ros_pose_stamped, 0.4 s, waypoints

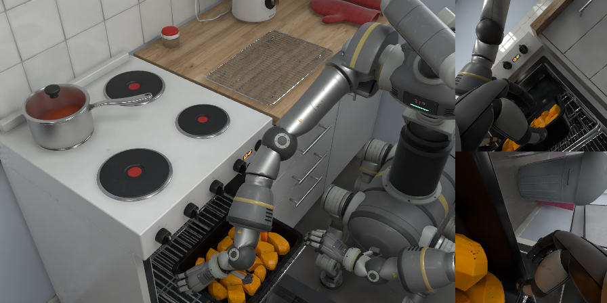R 810 -332 625, -16 -70 -70, 99 -12 -11, 34, tips 12 16 104, 17 62 105, 3 62 105, -10 63 102, -24 64 92. L 508 -117 648, 0 -74 -67, 0 67 -74, 36, tips 13 -15 105, 18 -64 106, 3 -63 105, -10 -64 102, -23 -66 92. Camera 1376 237 1817, -59 -45 -67, -61 79 0
right_pose: {position: {x: 0.8097, y: -0.3323, z: 0.6255}, orientation: {x: 0.675, y: 0.628, z: -0.322, w: 0.217}}
right_gripper: {position: 0.0335}
right_thumb: {thumb_x: 0.0124, thumb_y: 0.0158, thumb_z: 0.1041}
right_index: {index_x: 0.0174, index_y: 0.0618, index_z: 0.1049}
right_middle: {middle_x: 0.0035, middle_y: 0.0621, middle_z: 0.1047}
right_ring: {ring_x: -0.0102, ring_y: 0.0633, ring_z: 0.1021}
right_little: {little_x: -0.0236, little_y: 0.0643, little_z: 0.0919}
left_pose: {position: {x: 0.5075, y: -0.1171, z: 0.6479}, orientation: {x: 0.001, y: -0.914, z: 0.406, w: 0.000}}
left_gripper: {position: 0.0357}
left_thumb: {thumb_x: 0.0128, thumb_y: -0.0149, thumb_z: 0.1049}
left_index: {index_x: 0.0179, index_y: -0.0636, index_z: 0.1056}
left_middle: {middle_x: 0.0028, middle_y: -0.0629, middle_z: 0.1048}
left_ring: {ring_x: -0.0102, ring_y: -0.0636, ring_z: 0.1020}
left_little: {little_x: -0.0230, little_y: -0.0658, little_z: 0.0916}

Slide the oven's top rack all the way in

right_pose: {position: {x: 0.7998, y: -0.2524, z: 0.6486}, orientation: {x: 0.765, y: 0.549, z: -0.274, w: 0.193}}
right_gripper: {position: 0.0334}
right_thumb: {thumb_x: 0.0124, thumb_y: 0.0178, thumb_z: 0.1041}
right_index: {index_x: 0.0178, index_y: 0.0611, index_z: 0.1049}
right_middle: {middle_x: 0.0035, middle_y: 0.0622, middle_z: 0.1047}
right_ring: {ring_x: -0.0102, ring_y: 0.0631, ring_z: 0.1021}
right_little: {little_x: -0.0231, little_y: 0.0648, little_z: 0.0920}
left_pose: {position: {x: 0.5148, y: -0.0046, z: 0.7360}, orientation: {x: 0.001, y: -0.914, z: 0.407, w: 0.002}}
left_thumb: {thumb_x: 0.0127, thumb_y: -0.0150, thumb_z: 0.1049}
left_index: {index_x: 0.0179, index_y: -0.0642, index_z: 0.1051}
left_middle: {middle_x: 0.0028, middle_y: -0.0631, middle_z: 0.1049}
left_ring: {ring_x: -0.0101, ring_y: -0.0636, ring_z: 0.1020}
left_little: {little_x: -0.0231, little_y: -0.0656, little_z: 0.0917}
